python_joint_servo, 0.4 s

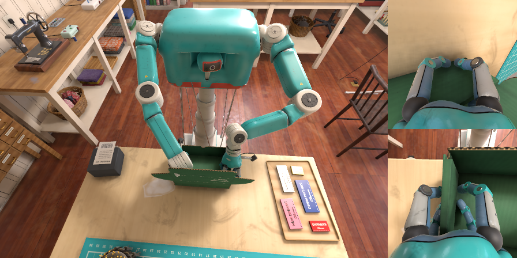R joints 76 7 -75 30 88 -104 -11, 480 -113 928, -45 -18 -88, 57 70 -44, 26, tips 0 -17 121, 21 0 120, 0 22 120, -16 0 121. L joints 62 34 -74 93 -137 73 121, 534 122 923, 46 -1 -89, 63 71 32, 24, tips 0 14 121, 13 0 120, 0 -24 120, -24 0 121. Torso joints 548. Base. Camera 831 6 1683, -58 -6 -81, -8 100 -2
right.servo_j([1.323, 0.120, -1.303, 0.522, 1.541, -1.810, -0.188])
right.gripper.move(0.026)
right.move_thumb(0.000, -0.017, 0.121)
right.move_index(0.021, 0.000, 0.120)
right.move_middle(0.000, 0.022, 0.120)
right.move_ring(-0.016, 0.000, 0.121)
left.servo_j([1.088, 0.597, -1.288, 1.620, -2.397, 1.274, 2.119])
left.gripper.move(0.024)
left.move_thumb(0.000, 0.014, 0.121)
left.move_index(0.013, 0.000, 0.120)
left.move_middle(0.000, -0.024, 0.120)
left.move_ring(-0.024, 0.000, 0.121)
torso.move(0.548)
base.move(0.000, 0.000, 0.000)

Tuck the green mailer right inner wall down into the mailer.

right.servo_j([1.324, 0.107, -1.303, 0.491, 1.544, -1.816, -0.206])
right.gripper.move(0.042)
right.move_thumb(0.000, -0.027, 0.123)
right.move_index(0.027, 0.000, 0.123)
right.move_middle(0.000, 0.027, 0.123)
right.move_ring(-0.028, 0.000, 0.123)
left.servo_j([1.089, 0.594, -1.289, 1.615, -2.398, 1.276, 2.120])
left.gripper.move(0.051)
left.move_thumb(0.000, 0.028, 0.123)
left.move_index(0.028, 0.000, 0.123)
left.move_middle(0.000, -0.036, 0.124)
left.move_ring(-0.029, 0.000, 0.123)
